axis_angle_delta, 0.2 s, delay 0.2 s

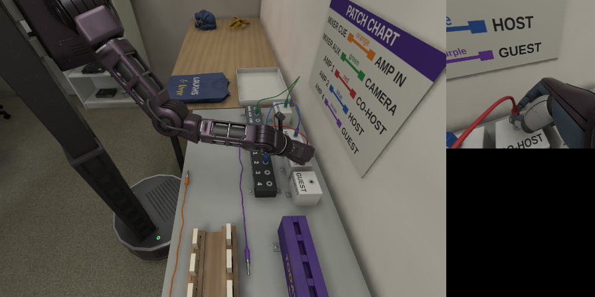R 448 -603 114, 70 16 -70, 24 -97 1, 2, tips 14 28 104, 13 48 105, 6 37 53, -9 36 47, -18 35 43. Base. Camera -52 -793 630, 43 54 -72, 75 -66 -4

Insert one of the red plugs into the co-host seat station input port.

position: 0.0 0.2 1.3; rotation: 0.16 0.97 0.17 1.8; gripper: 0.2; thumb: 0.0 -0.1 0.0; index: 0.0 0.2 0.0; middle: 0.0 -0.1 0.1; ring: 0.0 0.0 0.0; little: 0.0 0.0 0.0
base: 0.0 0.0 0.0
